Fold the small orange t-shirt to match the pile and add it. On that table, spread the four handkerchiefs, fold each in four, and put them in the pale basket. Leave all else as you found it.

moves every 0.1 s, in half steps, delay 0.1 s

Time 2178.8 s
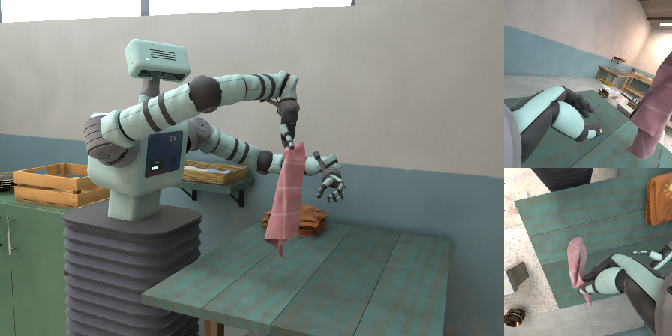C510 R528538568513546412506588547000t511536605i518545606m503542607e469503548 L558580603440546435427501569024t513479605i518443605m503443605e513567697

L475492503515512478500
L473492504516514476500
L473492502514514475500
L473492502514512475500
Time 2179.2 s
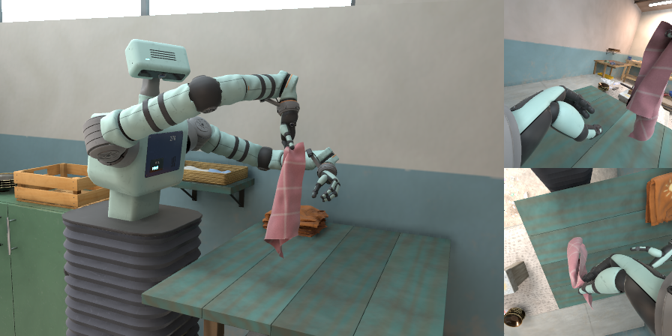C510 R528538568513546412506588547000t511536605i518545606m503542607e469503548 L553580605444563446434505575023t513478605i518443605m503443605e513563699

L473494502516512476500
L472492500516514476500
L471492497516514476500
L474492496514512475500
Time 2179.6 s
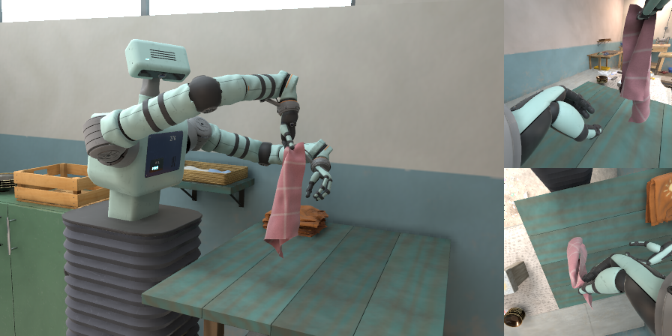C510 R528538568513546412506588547000t511536605i518545606m503542607e469503548 L548579605452578460443508582023t513478605i518443605m503443605e514558701

L474492496514512475500
L472494495516514476500
L472494495516514476500
L474494496516512476500
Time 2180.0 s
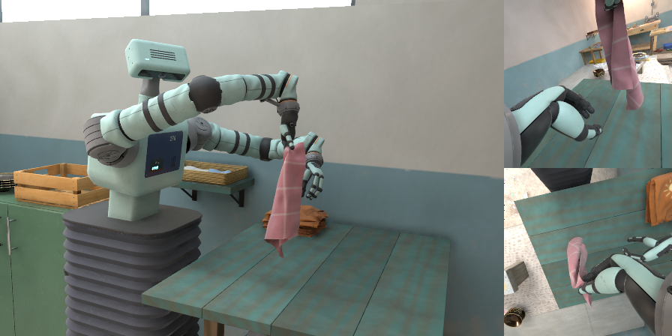C510 R528538568513546412506588547000t511536605i518545606m503542607e469503548 L543579605465590473453508588023t513478605i518443605m503443605e515554702

L474492494516512476500
L475492492516514476500
L475494492514514475500
L475494492513512477500
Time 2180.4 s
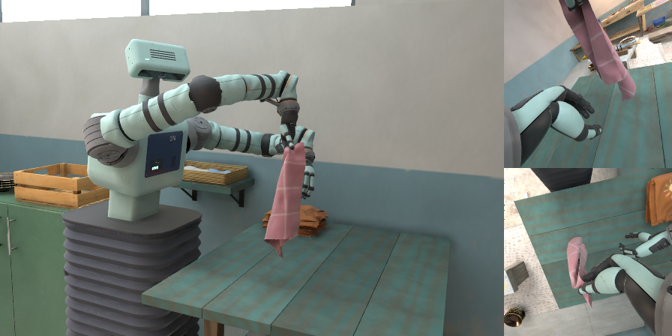C510 R528538568513546412506588547000t511536605i518545606m503542607e469503548 L538579604481597487464505593023t513478605i518443605m503443605e517550700

L475494492515512478500
L476494491514514475500
L476494491510514474500
L476494491506514474500
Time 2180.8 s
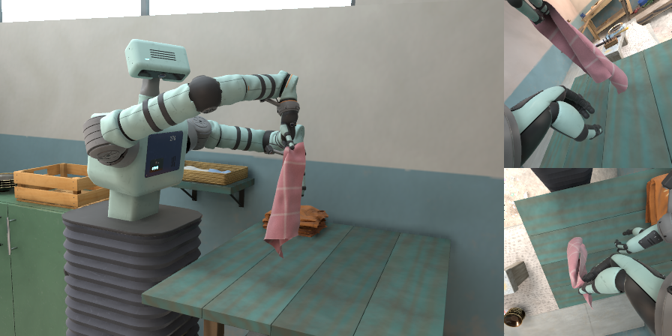C510 R528538568513546412506588547000t511536605i518545606m503542607e469503548 L534578603499600498474501596023t513478605i518443605m503443605e518548697

L476494491499514474500
L476494491498514473500
L477492489498514473500
L475492486498516473500
